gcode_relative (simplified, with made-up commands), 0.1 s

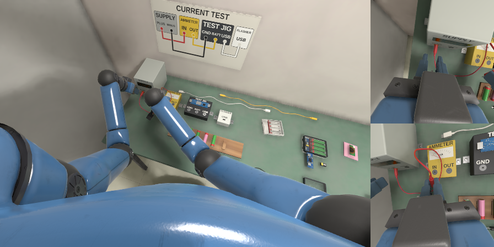R 574 187 107, 54 7 -84, -11 -98 -16, 11. L 626 354 107, 47 -10 -87, -21 -98 0, 24. Base. Camera 95 8 782, 47 6 -88, 12 -99 0

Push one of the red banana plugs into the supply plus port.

T1 G91 G1 X-6.1 Y1.5 Z0.4 A1.2 B2.2 C-2.9 S0.0
T2 G91 G1 X-0.9 Y4.3 Z3.8
